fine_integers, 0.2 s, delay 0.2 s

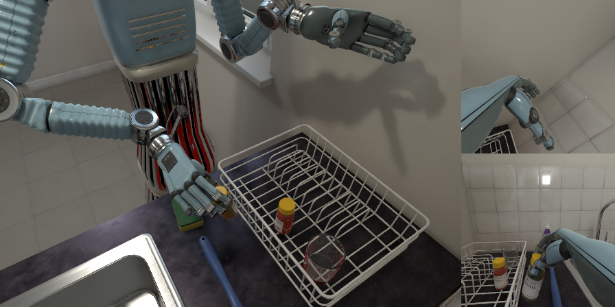R 467 -51 167, 32 61 -72, 94 -24 22, 34, tips 16 65 127, 26 114 128, 6 116 128, -11 110 122, -27 113 106. L 515 256 458, 83 -55 -5, -55 -83 2, 108, tips 16 -23 126, 25 -155 127, 7 -155 127, -11 -156 122, -28 -156 103. Camera 842 -241 706, -62 36 -70, 52 85 -2
46651,-5121,16655,-20490,-17408,-9994,3357,1617,6497,12691,2559,11389,12782,605,11618,12761,-1102,10991,12242,-2723,11327,10610,51466,25558,45815,19387,-5626,18326,10800,1608,-2284,12634,2492,-15526,12730,655,-15508,12731,-1134,-15581,12246,-2798,-15569,10314

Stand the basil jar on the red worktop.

46577,-5108,9681,-20522,-17393,-9995,1875,1686,7280,12586,2456,10661,12640,622,11029,12623,-1106,11022,12237,-2726,11310,10611,51464,25561,45819,19376,-5628,18337,10800,1608,-2284,12634,2492,-15526,12730,655,-15508,12731,-1134,-15581,12246,-2798,-15569,10314
